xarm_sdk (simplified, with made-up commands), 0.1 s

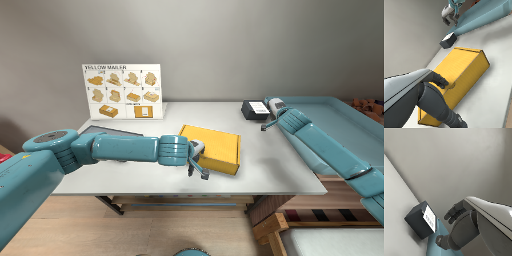R 658 -394 1057, 53 -33 -78, 83 0 56, 41, tips 15 19 124, 21 74 126, 4 75 126. L 418 -17 995, 4 -1 -100, -91 42 -4, 92, tips 15 7 125, 21 -101 125, 4 -101 125. Base. Head 0 42. Camera 133 0 1429, 74 0 -67, 0 -100 0
right.set_servo_cartesian([657.6, -394.4, 1057.5, 144.2, 16.1, 79.0])
right.set_gripper_position(360)
right.move_thumb(15.0, 19.0, 124.2)
right.move_index(21.3, 74.4, 125.8)
right.move_middle(4.0, 74.8, 125.8)
left.set_servo_cartesian([418.4, -16.5, 994.7, -177.8, 0.1, -114.8])
left.set_gripper_position(817)
left.move_thumb(15.4, 6.5, 124.7)
left.move_index(20.8, -100.9, 125.1)
left.move_middle(4.0, -100.6, 125.2)
base.move(0.0, 0.0, 0.0)
head.move(-0.1, 42.0)

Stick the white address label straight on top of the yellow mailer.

right.set_servo_cartesian([694.7, -411.6, 1055.7, 138.9, 21.5, 71.8])
right.set_gripper_position(359)
right.move_thumb(14.6, 18.4, 124.3)
right.move_middle(4.0, 74.6, 125.8)
left.set_servo_cartesian([418.4, -16.5, 985.7, -177.9, 0.0, -114.8])
left.set_gripper_position(818)
left.move_thumb(15.4, 6.0, 124.7)
left.move_index(20.8, -100.6, 124.7)
left.move_middle(4.4, -100.8, 125.0)
head.move(0.1, 42.1)
